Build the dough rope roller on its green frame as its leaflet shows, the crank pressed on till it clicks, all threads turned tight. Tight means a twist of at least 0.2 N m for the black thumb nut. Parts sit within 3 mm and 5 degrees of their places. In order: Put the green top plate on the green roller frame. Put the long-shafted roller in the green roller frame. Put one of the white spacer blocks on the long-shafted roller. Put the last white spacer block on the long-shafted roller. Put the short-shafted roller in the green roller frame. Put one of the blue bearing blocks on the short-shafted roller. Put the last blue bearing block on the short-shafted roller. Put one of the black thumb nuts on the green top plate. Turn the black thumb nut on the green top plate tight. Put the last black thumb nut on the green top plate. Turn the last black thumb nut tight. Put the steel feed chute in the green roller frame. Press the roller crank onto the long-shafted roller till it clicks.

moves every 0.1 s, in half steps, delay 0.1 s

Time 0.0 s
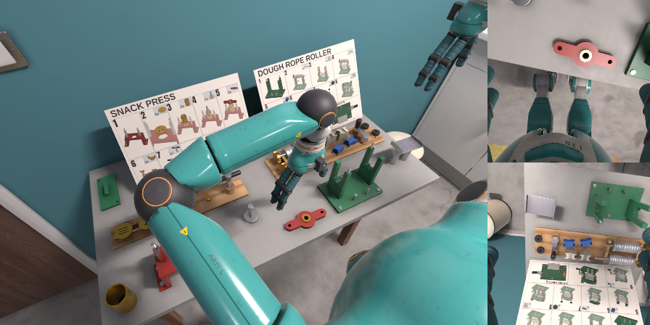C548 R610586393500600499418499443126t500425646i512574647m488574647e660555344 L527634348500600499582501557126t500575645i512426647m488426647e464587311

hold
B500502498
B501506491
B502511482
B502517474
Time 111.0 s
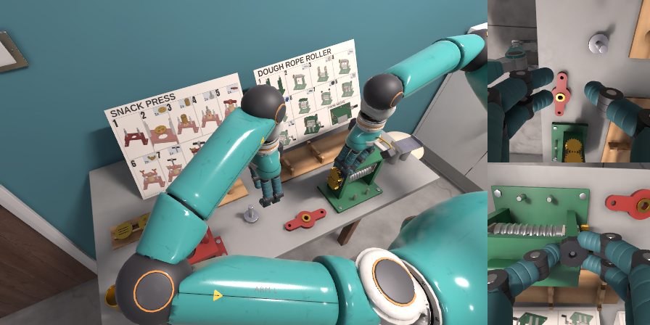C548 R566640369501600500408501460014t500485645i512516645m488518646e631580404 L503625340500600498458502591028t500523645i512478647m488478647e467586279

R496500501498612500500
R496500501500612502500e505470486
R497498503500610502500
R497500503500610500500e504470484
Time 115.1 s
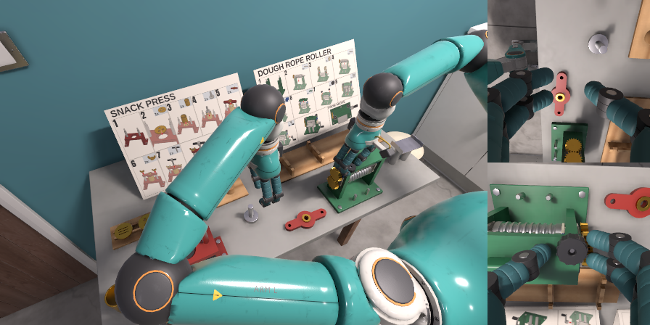C548 R565640369500600500413500451032t500475645i512524647m488524647e631581404 L503625340500600498458502591028t500523645i512478647m488478647e467586278

R500500498t500505500i500495500m500495500
R501500496500504500500
R501500496500508500500t500505500i500495500m500495500
R502500500500512500500t500505500i500495500m500495500
R500500500500520500500t500505500i500495500m500495500
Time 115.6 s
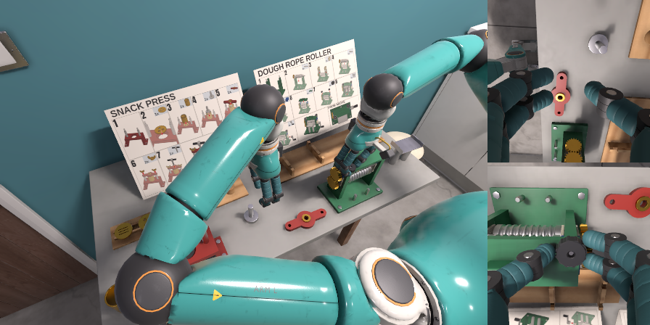C548 R565640368500600500412500453023t500479645i512520647m488520647e631580404 L503625340500600498458502591028t500523645i512478647m488478647e467586278

R500500500500530500500t500505500i500495500m500500499
R500500500500546500500t500504499i500497499m500496499
R500500500500560500500t500513494i500491496m500489496e502480491
R500500498500568500500t500521489i500485493m500482493
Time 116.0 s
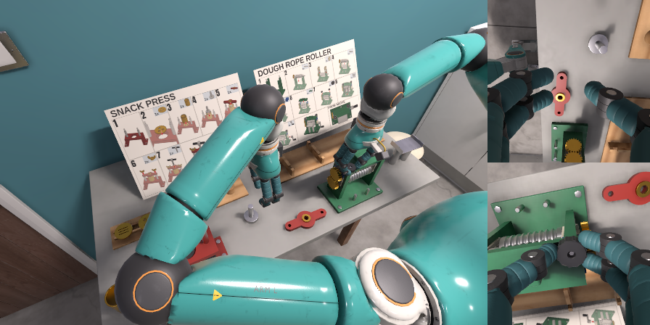C548 R565640368501600500403501475019t500482646i512517647m488519647e631579404 L503625340500600498458502591028t500523645i512478647m488478647e467586279

R500500500500566500500t500525487i500482492m500478491
R499500504500540502500t500522489i500485494
R501498506t500522489m500476490
R501498506500504500500i500488495
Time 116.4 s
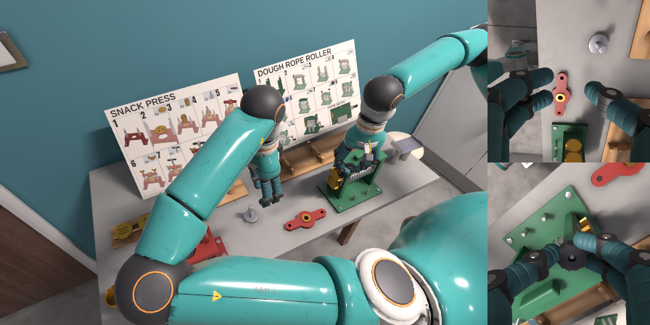C548 R565640367500600500401500516014t500485644i512512645m488519647e631576402 L503625340500600498458502591028t500523645i512478647m488478647e467586278

hold
Rt500517492i500491496m500481493
Rt500506498i500497499m500493498
Rt500499500i500501500m500501500
Rt500498500i500502500m500502500
Rt500497500i500503500m500503500
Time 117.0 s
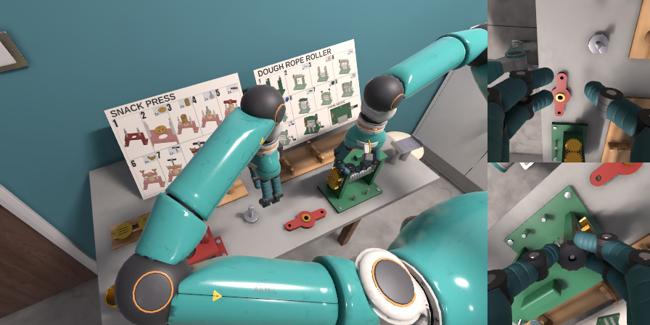C548 R565640367500600500402500517016t500484645i512513646m488521647e631576402 L503625340500600498458502591028t500523645i512478647m488478647e467586279

Rt500496500i500503500m500503500
Rt500492500i500509500m500505500
Ri500510500m500502499
Ri500510500
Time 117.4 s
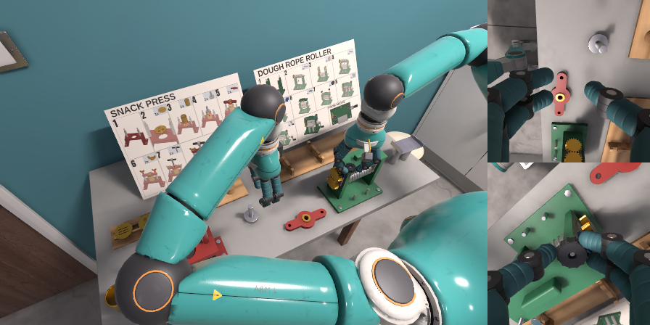C548 R565640368500600500402500518025t500479645i512518646m488524647e632576402 L503625340500600498458502591028t500523645i512478647m488478647e467586279

Rt500498501i500504501m500499500
R500496502
R501470504500498500500i500499500
R505444511500494500500
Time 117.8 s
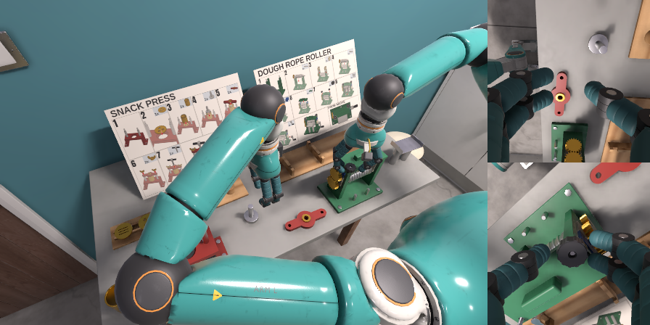C548 R565640368500600500402500518034t500474645i512526647m488525647e632576402 L503625340500600498458502591028t500523645i512478647m488478647e467586279

R523448540500476500500i500499500e540488502
R539470573502456500500e562508515
R548488591502446500500e569524521
R550496597500444500500e567530520
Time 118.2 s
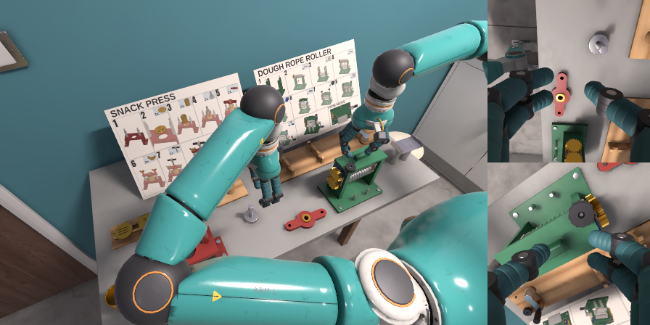C548 R570630377500600500400500500034t500474646i512525647m488525647e640574403 L503626340500600498458502591028t500523645i512478647m488478647e467587279

R550500597500442498500e564532517
R550500597502442500500e561530511
R550502599502442500500e556530508
R550500597502442500500e549524504
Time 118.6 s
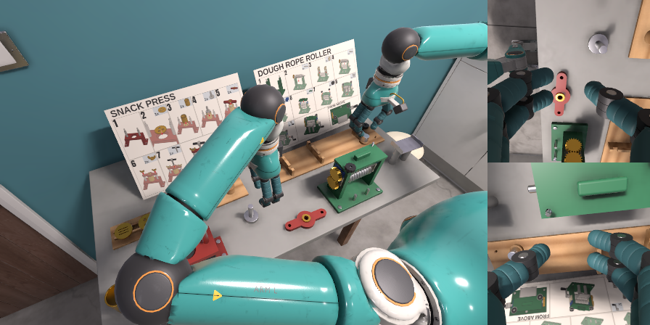C548 R581630398500600500409500458034t500474646i512525647m488525647e655581407 L503626340500600498458502591028t500523645i512478647m488478647e467586278

R550500597501442498500e542520502
R550500597502442500500e537520501
R550502597502442500500e531518500
R549508593502442500500e523516500
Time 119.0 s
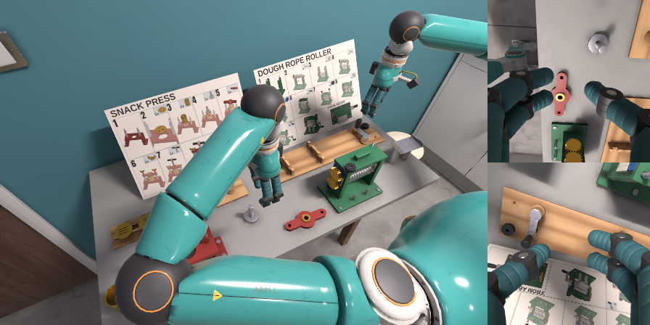C548 R593630419500600500435499424034t500474646i512525647m488525647e665586407 L503625340500600498458502591028t500523645i512478647m488478647e467586278

R546522589502444500500
R542538582502450500500
R534554570502458500500
R526570555502466500500
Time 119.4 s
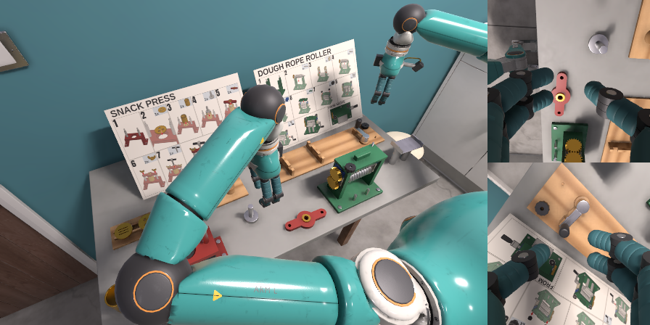C548 R603635439500600499471499404034t500474646i512525647m488525647e670591407 L503625340500600498458502591028t500523645i512478647m488478647e467586279

R518580539502478500500
R512584524502486500500e509530504
R505578511502492500500e507524502
R501566504
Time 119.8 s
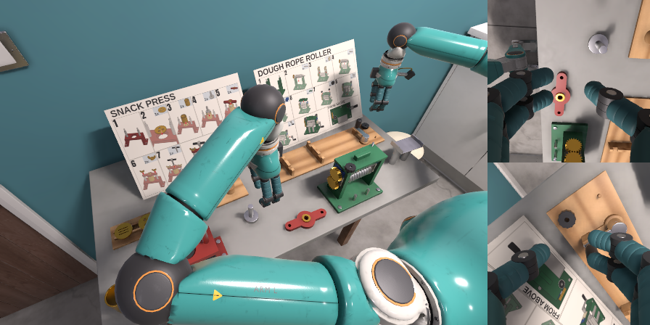C548 R608652448500600500489500401034t500474646i512525647m488525647e671599409 L503625340500600498458502591028t500523645i512478647m488478647e467586279

R500540500
hold
hold
hold
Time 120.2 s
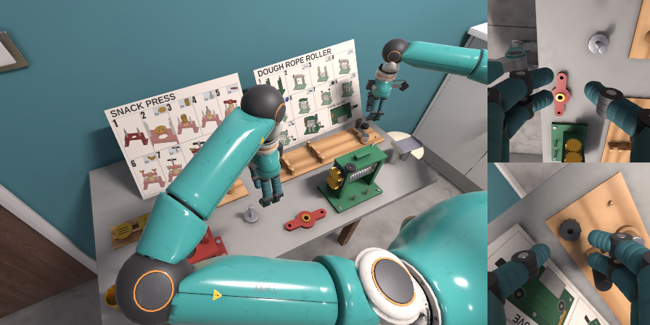C548 R608661448500600500491500400034t500474646i512525647m488525647e672602409 L503625340500600498458502591028t500523645i512478647m488478647e467587279

R500520500
R500542498
R500550498
R500546498
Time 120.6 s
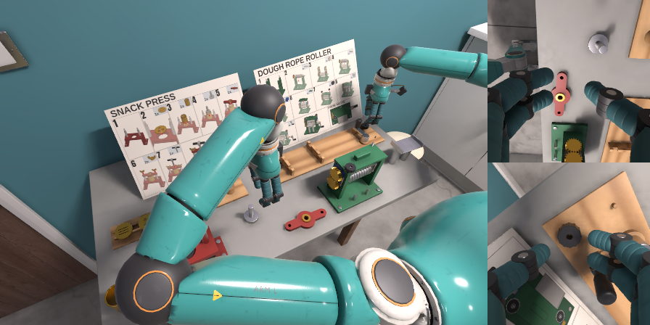C548 R608666448500600500491500400034t500474646i512525647m488525647e672604409 L503625340500600498458502591028t500523645i512478647m488478647e467587279

R498540500
R500532500
R500516500
hold
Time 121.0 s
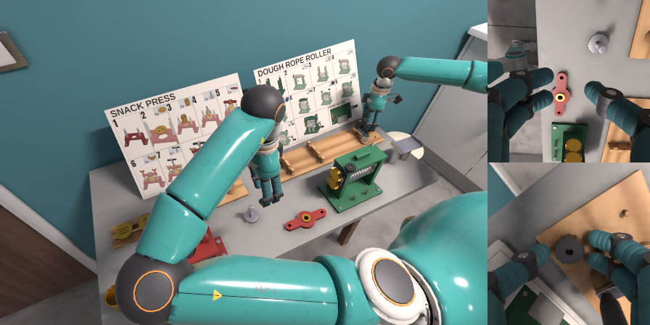C548 R608674448500600500491500400034t500474646i512525647m488525647e672608410 L503625340500600498458502591028t500523645i512478647m488478647e467587279

hold
R500500500
hold
Rt500506500i500495500m500494500
hold
Rt500506500i500495500
Rt500506500i500495500m500494500
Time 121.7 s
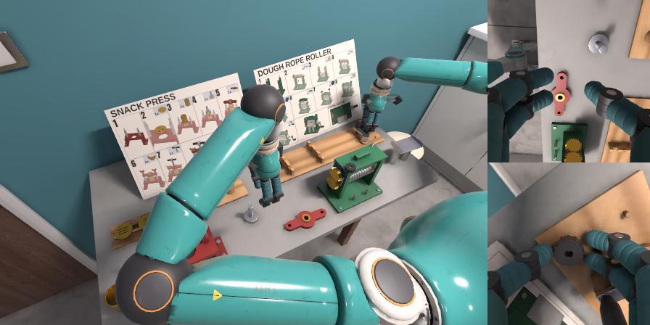C548 R608674448500600500491500400027t500478646i512522647m488521647e672608410 L503625340500600498458502591028t500523645i512478647m488478647e467587279

Rt500506500i500495500m500494500
Rt500501500i500495500m500494500
Ri500495500m500499499
Rt500504499i500499500m500497499
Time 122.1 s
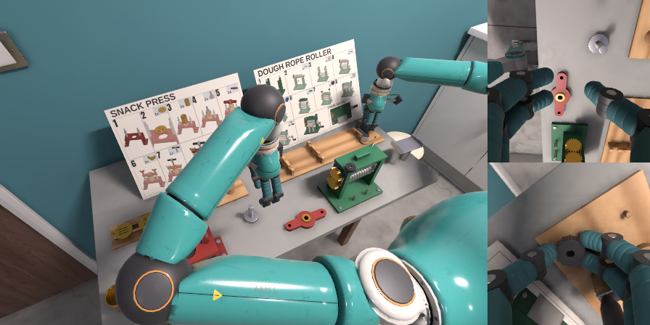C548 R608674448500600500491500400019t500481646i512517647m488517648e672608410 L503625340500600498458502591028t500523645i512478647m488478647e467587279

Rt500511496i500496498m500494497
Rt500517494i500492497m500489497
R500484500t500515494m500489496
R500456498t500513495i500492497
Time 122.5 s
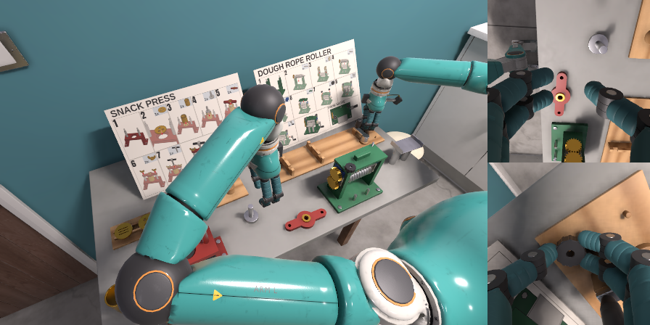C548 R608674448500600500491500400017t500482646i512516647m488517647e672608410 L503625340500600498458502591028t500523645i512478647m488478647e467587279

R500432498e503464495
R500422498500498500500
R499416496500496500500
R498416490498492500500
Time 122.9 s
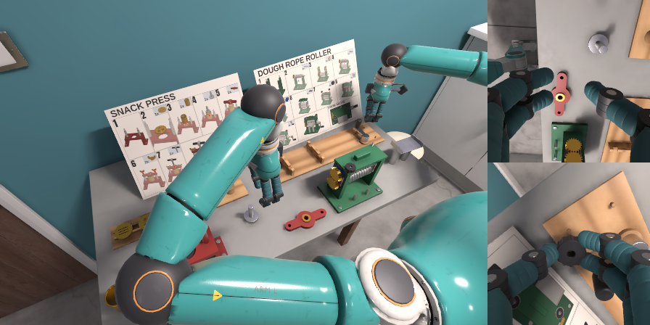C548 R608662448500600501491501400016t500483646i512516647m488517647e672602409 L503625340500600498458502591028t500523645i512478647m488478647e467586279

R494416483498486500500
R491416471500476500500
R485422458500464498500
R479432443500452498500e494468493
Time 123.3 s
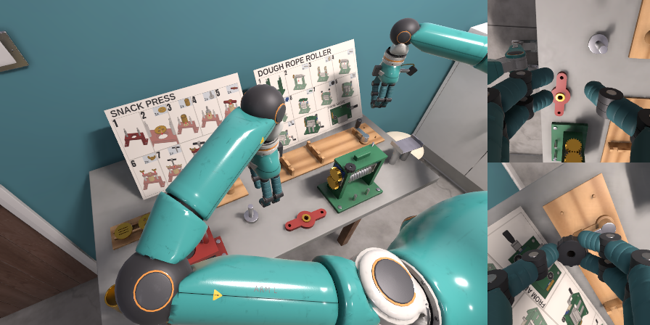C548 R607643444499600500503500400016t500483646i512516647m488517647e672596408 L503626340500600498458502591028t500523645i512478647m488478647e467586279

R474446432500442500500e495474495
R474462422500434500500e495484497
R470478417500428500500e493486498
R470488415500426498500e486494502
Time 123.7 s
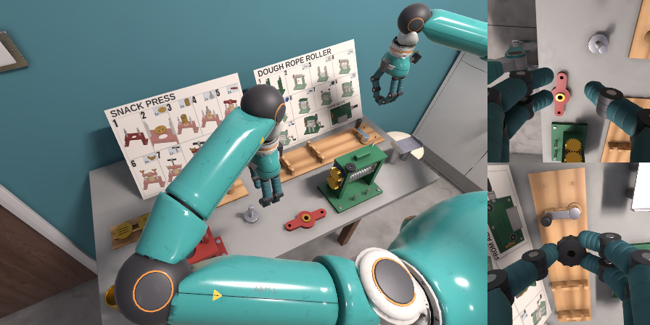C548 R601631430499600500544500410016t500483646i512516647m488517647e671590407 L503625340500600498458502591028t500523645i512478647m488478647e467586278

R470496415500428498500e483500504
R468500415500428500500e477502506
R470500415498428500500e472498505
R470500415498428499500e464496505
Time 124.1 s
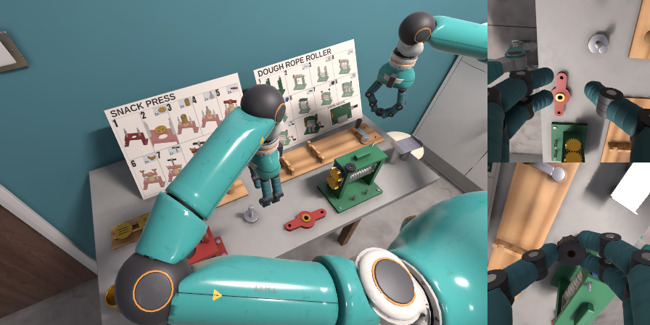C548 R594629411500600501585500447016t500483646i512516647m488517647e667589408 L503625340500600498458502591028t500523645i512478647m488478647e467586279

R472500423500434500500t500513495i500491497m500488496
R474506432500440500500t500512495m500489496
R483506451498458500500
R492502477498482500500
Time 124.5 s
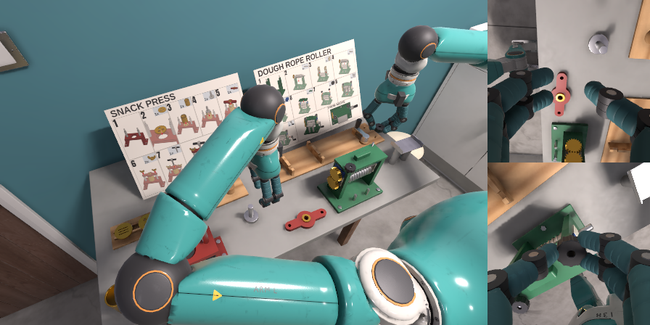C548 R588629394500600500600500495016t500483646i512516647m488517647e659589409 L503626340500600498458502591028t500523645i512478647m488478647e467586279

R499500496
hold
hold
R499518502
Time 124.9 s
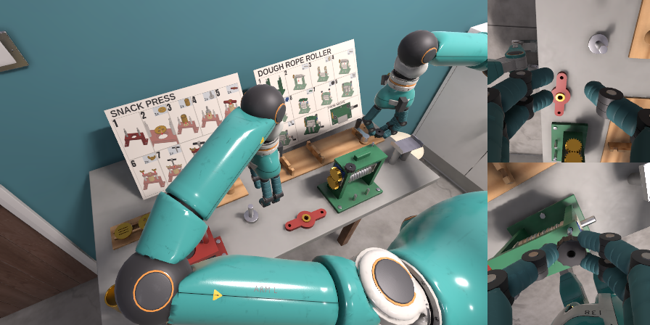C548 R587630391500600500600500504016t500483646i512516647m488517647e657590409 L503625340500600498458502591028t500523645i512478647m488478647e467586279

R499534502
R499536502
R499530502
R500524500
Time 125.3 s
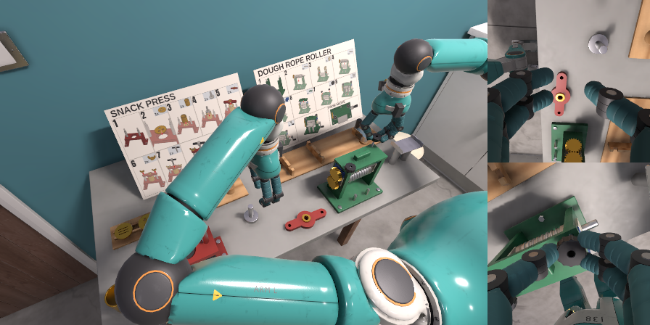C548 R587635392500600500600500503016t500483646i512516647m488517647e658593410 L503625340500600498458502591028t500523645i512478647m488478647e467586278

R500518500
R500510500
R500504500
Rt500514495i500491496m500488496
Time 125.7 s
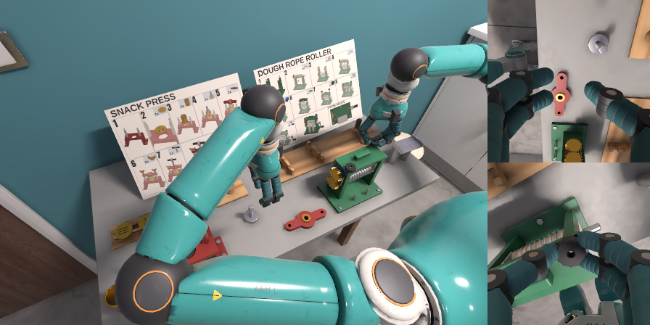C548 R587639391500600500600500503016t500483646i512516646m488516647e658595410 L503625340500600498458502591028t500523645i512478647m488478647e467586278

Rt500515494i500490496m500487495
R500502502500504500500t500517493i500489495m500486494
R500502502500522500500i500489496m500486495e501492498
R500502502500546500500
R500502502500578500500
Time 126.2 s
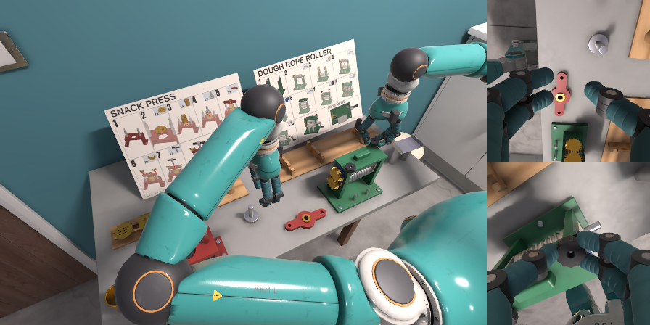C548 R587639391500600500600500492015t500483646i512515646m488516646e658594410 L503625340500600498458502591028t500523645i512478647m488478647e467586278

R501502504500602500500e505482495
R501502504498614500500
R501502504499618502500
R501502504500618500500e507480494
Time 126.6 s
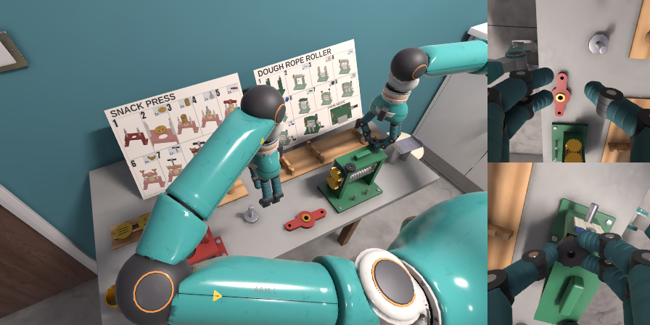C548 R587639392500600499566500425015t500483646i512515646m488516647e659591409 L503625340500600498458502591028t500523645i512478647m488478647e467587279

R500502502500618500500
R500502502500616500500
R500502502498616500500e504480493
R500502502499618502500
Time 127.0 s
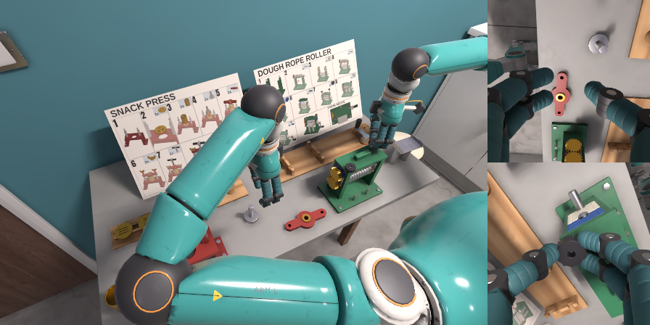C548 R587639392500600500485500401015t500484645i512516646m488517647e660587408 L503625340500600498458502591028t500523645i512478647m488478647e467586279

R500502502500618502500
R500500502500616500500e502478491
R500502502500616500500
R500502502500618500500
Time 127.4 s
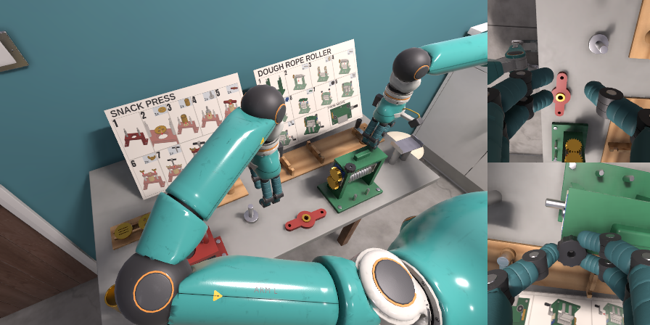C548 R588639391500600500415500448015t500484645i512516646m488517647e661583406 L503626340500600498458502591028t500523645i512478647m488478647e467586279

R500502502498618500500e500482492
R499502502498618500500
R498502500500618500500
R499502502500618500500e498478490
